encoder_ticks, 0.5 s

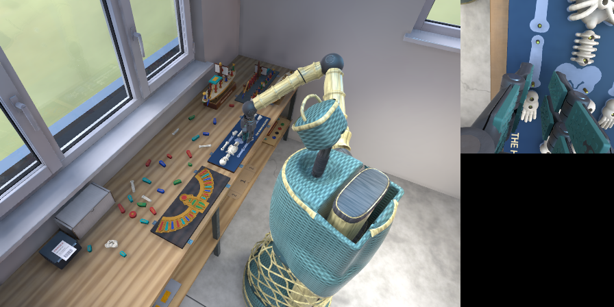R joints 130 44 36 120 -75 -57 -40, 636 -242 48, 0 0 -100, 99 13 0, 21. Torso joints 523. Base. Camera -247 773 1348, 49 -48 -73, -69 -72 1
3531,2551,2453,3411,1200,1401,1589,21,523,0,0,2048

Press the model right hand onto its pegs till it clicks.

3533,2568,2452,3411,1197,1390,1577,21,524,0,0,2048
